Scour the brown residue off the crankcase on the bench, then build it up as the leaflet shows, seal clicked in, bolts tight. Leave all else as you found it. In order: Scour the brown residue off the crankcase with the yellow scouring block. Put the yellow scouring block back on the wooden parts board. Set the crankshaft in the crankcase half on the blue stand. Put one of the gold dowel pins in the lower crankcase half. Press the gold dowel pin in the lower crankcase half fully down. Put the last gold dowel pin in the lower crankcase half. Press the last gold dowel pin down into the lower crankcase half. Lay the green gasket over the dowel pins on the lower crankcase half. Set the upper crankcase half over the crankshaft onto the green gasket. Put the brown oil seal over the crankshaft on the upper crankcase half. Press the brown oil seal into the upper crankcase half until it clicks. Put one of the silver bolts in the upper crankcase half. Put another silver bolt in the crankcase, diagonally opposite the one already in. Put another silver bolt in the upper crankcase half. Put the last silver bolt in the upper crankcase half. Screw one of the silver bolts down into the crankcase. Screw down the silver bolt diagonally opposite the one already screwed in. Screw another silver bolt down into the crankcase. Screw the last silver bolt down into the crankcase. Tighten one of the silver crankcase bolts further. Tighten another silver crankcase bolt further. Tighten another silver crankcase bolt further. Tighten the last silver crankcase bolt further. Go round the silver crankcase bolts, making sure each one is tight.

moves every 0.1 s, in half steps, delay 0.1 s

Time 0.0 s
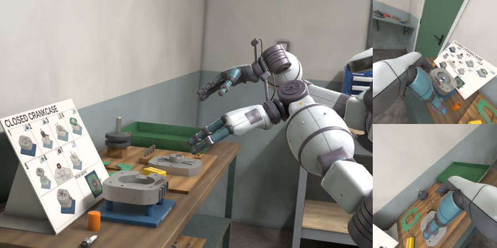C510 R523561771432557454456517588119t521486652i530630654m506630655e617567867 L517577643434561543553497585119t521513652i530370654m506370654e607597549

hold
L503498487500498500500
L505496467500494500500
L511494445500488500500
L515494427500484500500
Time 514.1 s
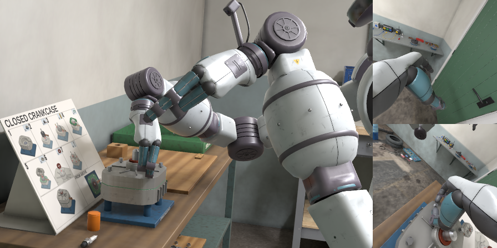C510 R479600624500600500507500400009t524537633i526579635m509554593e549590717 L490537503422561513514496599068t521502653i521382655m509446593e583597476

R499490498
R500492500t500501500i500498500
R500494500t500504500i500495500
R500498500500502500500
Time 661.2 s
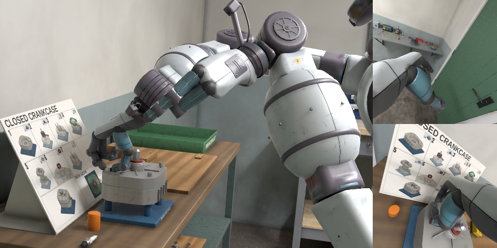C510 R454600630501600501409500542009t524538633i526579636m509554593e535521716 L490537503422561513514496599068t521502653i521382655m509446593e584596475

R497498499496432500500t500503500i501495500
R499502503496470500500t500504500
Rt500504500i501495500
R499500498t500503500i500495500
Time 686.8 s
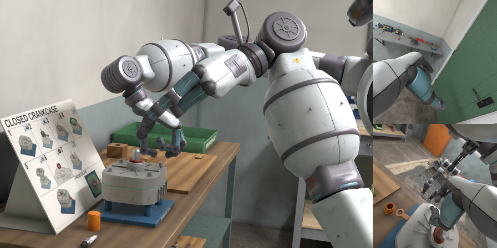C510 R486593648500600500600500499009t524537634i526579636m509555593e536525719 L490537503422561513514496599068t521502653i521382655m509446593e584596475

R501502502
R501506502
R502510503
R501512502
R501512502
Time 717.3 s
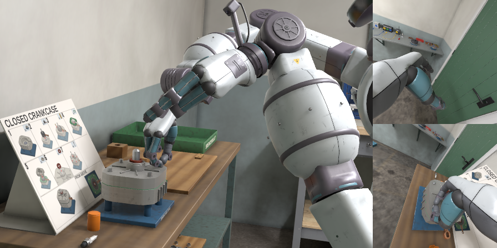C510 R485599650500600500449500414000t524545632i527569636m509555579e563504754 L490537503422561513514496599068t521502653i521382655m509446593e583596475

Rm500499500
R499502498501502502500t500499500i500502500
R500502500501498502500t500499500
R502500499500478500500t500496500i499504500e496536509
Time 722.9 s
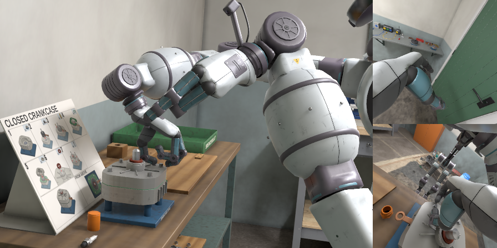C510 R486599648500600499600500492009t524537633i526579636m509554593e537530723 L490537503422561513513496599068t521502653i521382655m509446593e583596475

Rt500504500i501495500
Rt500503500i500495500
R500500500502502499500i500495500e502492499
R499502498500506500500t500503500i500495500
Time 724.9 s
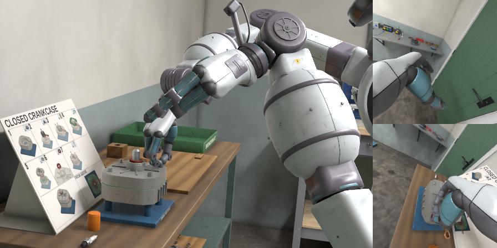C510 R485599650500600500449500414000t524545633i527569636m509554581e563504754 L490537503422561513514496599068t521502653i521382655m509446593e584596475

hold
Rt501508496i502491495
Rt500501499i500498499
R501502497502502499500t500499500i500501500
hold
R502502499501502502500t500499500i500502500
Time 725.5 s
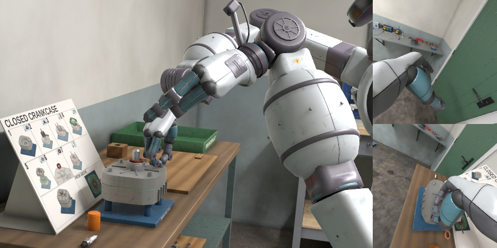C510 R485599649500600500448501414000t524544632i527570636m509554580e563503754 L490537503422561513514496599068t521502653i521382655m509446593e584596475

R502502499500498500500t501499500
R500502500500478500500t500496500i499504500
R499500498500456500500t500491501i499508499m500499506
R499502498500442500500m500500507e484584509
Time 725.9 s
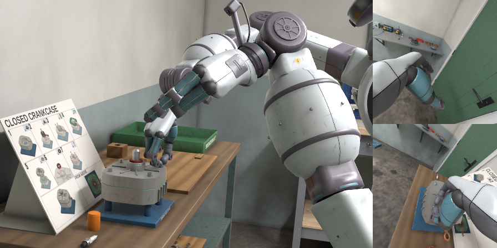C510 R485599649500600501457501410002t524541632i527573636m509554580e563506754 L490537503422561513514496599068t521502653i521382655m509446593e584596475

R498500497499430498500t500497501m500500508e471580489
R498500497499418498500t500501500m500501507e462572473
R500500496499408498500m500500506
R500500496500404500500e441546435
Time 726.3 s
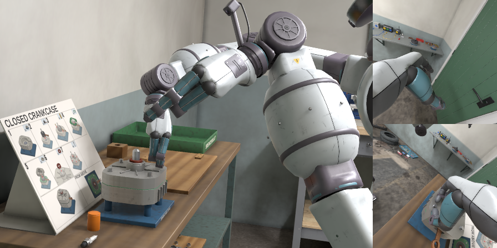C510 R485599649499600500506500400010t524537633i526579635m509554590e558522753 L490537503422561513514496599068t521502653i521382655m509446593e583596475

R502502495502400499500t500501500
R503500496502400499500e438514413
R503500496503400498500
R502498499503400498500e447498408
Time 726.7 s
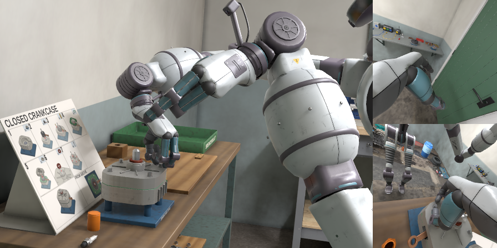C510 R486600649499600499569500427009t524538633i526579635m509554592e547530740 L490537503422561513513496599068t521502653i521382655m509446593e583596475

R503502498503398498500
R502500499504398500500e461486417
R502500499504420500500t500503500i500497500
R500496500504460500500t500504500i500495500
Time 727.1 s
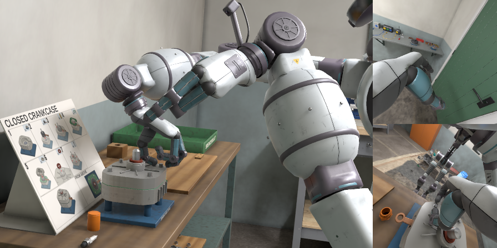C510 R486600648500600499599500489009t524538633i526579635m509554592e538530723 L490537503422561513513496599068t521502653i521382655m509446593e583596475

Rt500504500
Rt500503500i501495500
Rt500503500i501495500
Rt500503500
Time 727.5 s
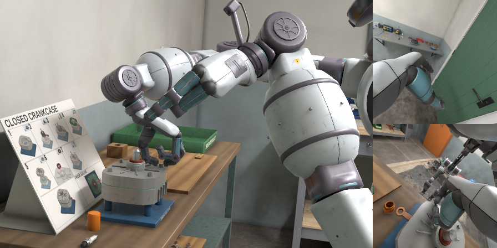C510 R486599648500600500600500498001t524542633i527573635m509554592e536529719 L490537503422561513514496599068t521502653i521382655m509446593e583596475

R499502498501528502500t500503500i500495500
R497502499501572502500t500504500i500501500e519504547
R495502503500604500500t500500499
R496500505497618499500t501504497i501495497m500500499e547500593
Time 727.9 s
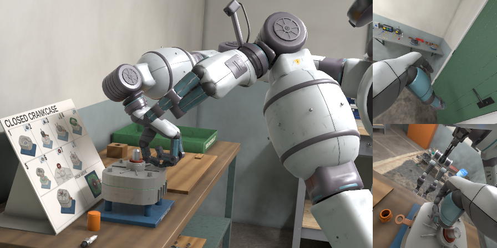C510 R486599648499600502595501468000t524545634i527571636m509554592e538530723 L490537503422561513514496599068t521502653i521382655m509446593e583596475

R497500504497620499500t502509495i502488494m500500496
R497498504498620501500t502514493i503484492e570482605
R497500504497616502500i503485492m500500496
R499500503497608502500m500500496e570460585
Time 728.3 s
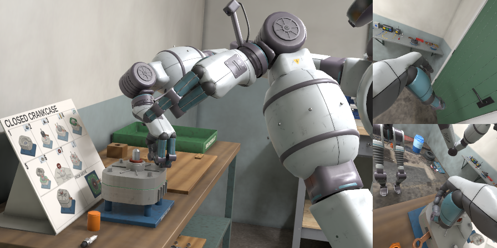C510 R485600648500600502541502409000t524545633i530570636m509554589e548528742 L490537503422561513514496599068t521502653i521382655m509446593e583596475

R502500503497600502500m500500496
R501500502497586502500t502514493m500500496e549434543
R503502501497574502500m500500496
R503502501499566503500e525406500
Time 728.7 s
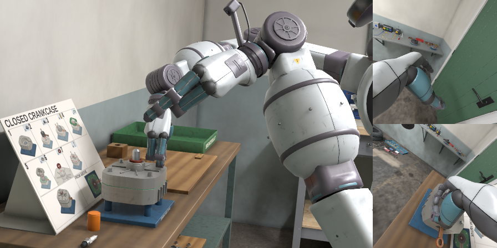C510 R485599649501600501482501402000t524545633i530570636m509554585e560518754 L490537503422561513514496599068t521502653i521382655m509446593e583596475

R502502499500552500500t501507497i499492496m500500499
R502502499500528500500t500500501i500499500m500500502
R501502497498510501500t500499500i500501500
Ri501502500
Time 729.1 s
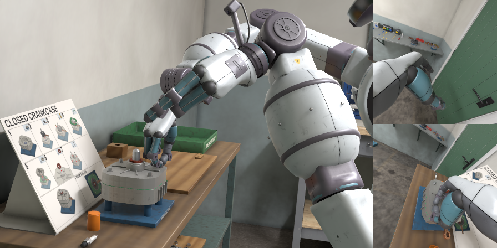C510 R485599649500600501449501414000t523544633i529569636m509554583e563504754 L490537503422561513514496599068t521502653i521382655m509446593e584596475

R500502500500502500500t501499500
Rt501499500i501502500
R501500497500490500500t501495500i500505500m500500501
R501500497500466500500t500492501i498507500m500500504
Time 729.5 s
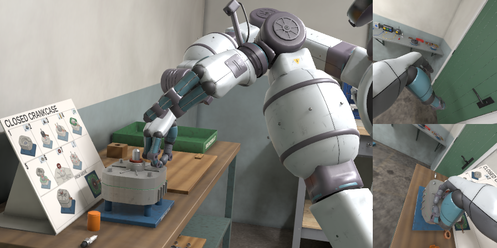C510 R485599649500600500448500414000t524543633i530572636m509554584e563503753 L490537503422561513514496599068t521502653i521382655m509446593e584596475

R500502500500448500500t501492500m500500506e484580509
R498502501500436500500t500497500i497504500m500500506
R498500497500424500500t500501500m500500505e467578482
R500500496500414500500e453568460
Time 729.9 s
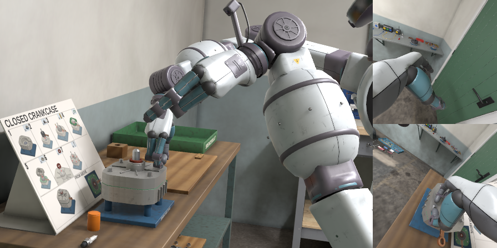C510 R485600649500600501483501401011t524536633i527579636m509554590e561516755 L490537503422561513514496599068t521502653i521382655m509446593e583596475

R502500495499406498500
R500500496501402497500e440540428
R501500497501400497500e437520416
R501500497502398499500
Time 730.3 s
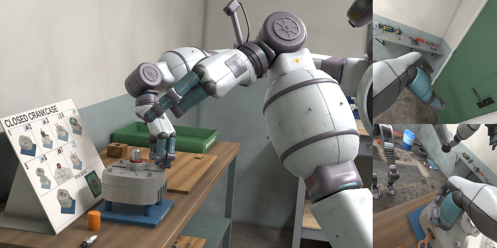C510 R485600649499600500539500408009t524537633i527579636m509554593e551529746 L490537503422561513513496599068t521502653i521382655m509446593e583596475

R503500496502398499500e445504409
R503502496504398500500
R502498499504400500500e457490414
R502500499504406500500t500502500i499498500
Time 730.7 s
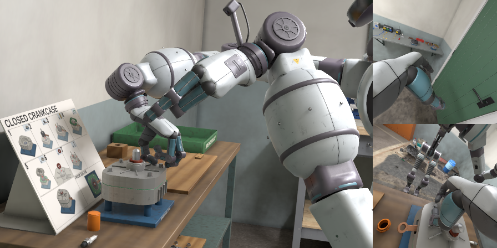C510 R486600648499600499593500464009t524537633i527579636m509554593e540530729 L490537503422561513513496599068t521502653i521382655m509446593e583596475

R502498499504440500500t500505500i500494500
R502500499504476500500
R499500503t500504500i501494500
Rt500503500i501494500
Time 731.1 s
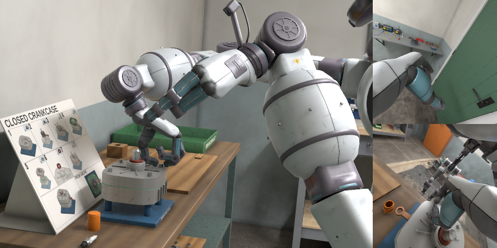C510 R486600648500600500600500499002t524542633i527574636m509554593e536530720 L490537503422561513514496599068t521502653i521382655m509446593e583596475

R500500500503502501500i501494500
R500500500502510499500t500503500i500500499e502494503
R497502499500548500500t500500499
R496502500500590500500t501504497i501494496m500500499e528506562
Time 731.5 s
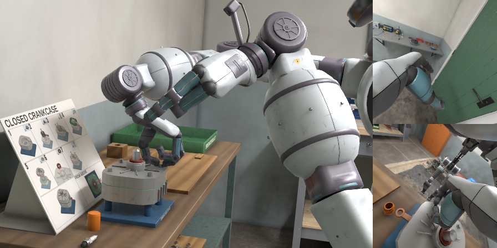C510 R487599648500600501600500493000t524544634i527571636m509554593e536529720 L490537503422561513514496599068t521502653i521382655m509446593e583596475

R495502503498614501500t501509495i502488494m500500496e546502591
R496498505498618501500t502514493i503484492
R497498506498620501500m500500496e566492607
R498500505498618501500m500500496
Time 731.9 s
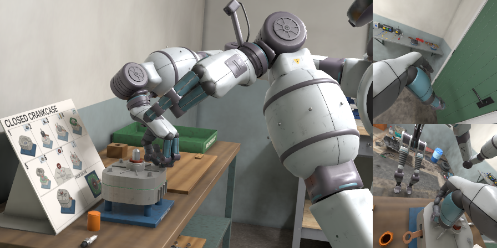C510 R485600648500600502567501426000t523545632i527569635m509554589e543530734 L490537503422561513514496599068t521502653i521382655m509446593e583596475

R498500505497612502500m500500496e572464593
R500500504497604502500m500500496
R502500503497592502500m500500496e554438552
R502500503497580502500
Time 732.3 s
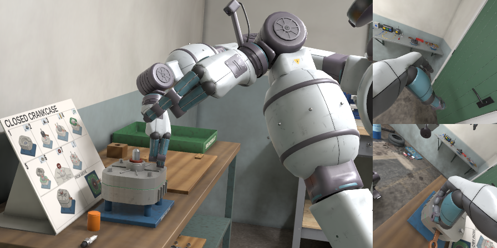C510 R485600649501600502497502400000t523545632i528569635m509554584e556523751 L490537503422561513514496599068t521502653i521382655m509446593e583596475

R503502501498570501500m500500496
R503502501498562501500e519414494
R502502499499540503500
Rm500502498
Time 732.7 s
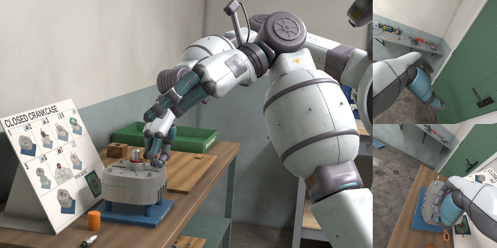C510 R485600650501600501452501412000t523545632i528569635m509554580e562508754 L490537503422561513514496599068t521502653i521382655m509446593e583596475

hold
hold
R502502499500500500500
R500500500
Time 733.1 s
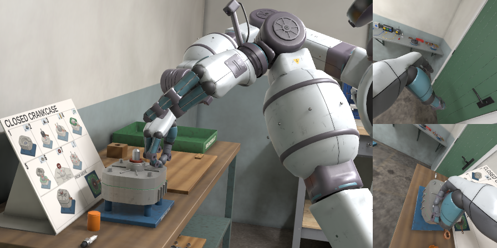C510 R485600650500600500449500414000t523545632i528569635m509556578e563503754 L490537503422561513514496599068t521502653i521382655m509446593e583596475

hold
hold
hold
Rt502508496i501491495
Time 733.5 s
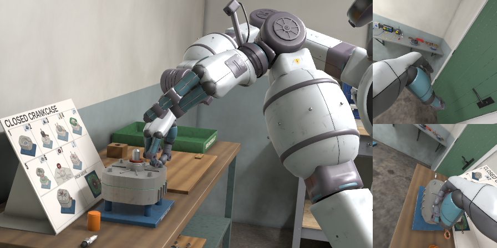C510 R485600650500600500449500414000t523545632i528569635m509556578e563504754 L490537503422561513514496599068t521502653i521382655m509446593e583596475

R502502499500502500500t500501499i500498499
Rt500499500i500501500
R500500500
R500500500500502500500t500499500i500501500
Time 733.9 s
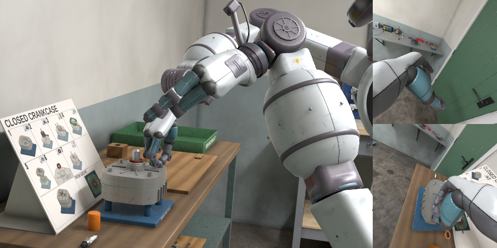C510 R485600649500600500449500414000t522544632i527570635m509556578e563503754 L490537503422561513514496599068t521502653i521382655m509446593e583596475

R500500500500498500500t500499500i500501500
R500500500500478500500t501495500i500505500
R499500498500456500500t501491501i499510499m500499506
R499502498499442498500t501494501i499508500m500499507e483582507
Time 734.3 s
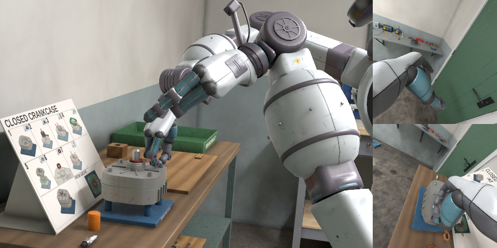C510 R485599649500600501457501410003t523541632i527573635m509556578e563506754 L490537503422561513514496599068t521502653i521382655m509446593e583596475

R499502498499430498500t501498501i499504500m500500507
R498500497500418500500t501502500m499500507e462572473
R502502495500408500500m499500507
R500498496501404497500t500501500m500499506e440542433
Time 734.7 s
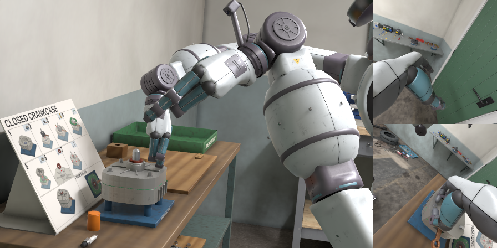C510 R485600649499600500506500400009t524537633i526579635m509555588e558522753 L490537503422561513514496599068t521502653i521382655m509446593e584596475

R500500496501400497500
R502500495502400499500e438516413
R503502496502400499500m500500501
R503498498503400498500e446496407
